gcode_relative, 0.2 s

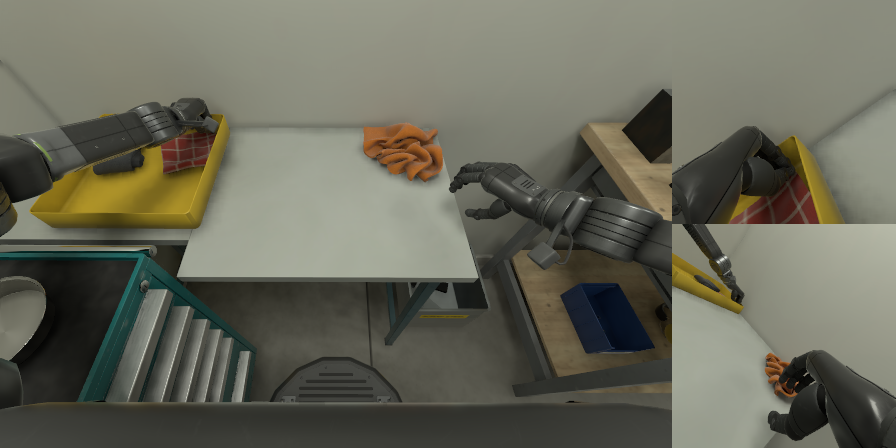R 424 -251 91, 41 28 -87, 71 50 50, 41, tips 15 19 124, 21 75 125, 4 75 125, -12 75 122, -27 77 110. L 710 341 32, 37 0 -93, -93 1 -37, 0, tips 13 -49 121, 22 -47 124, 4 -49 125, -12 -47 122, -28 -49 109. Base. Head 0 55. Camera 73 0 528, 56 0 -83, 0 -100 0

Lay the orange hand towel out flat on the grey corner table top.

T1 G91 G1 X0.0 Y0.0 Z0.0 A0.0 B0.0 C0.0 S40.6
T2 G91 G1 X-9.2 Y2.6 Z21.8 A0.0 B1.1 C0.0 S0.0
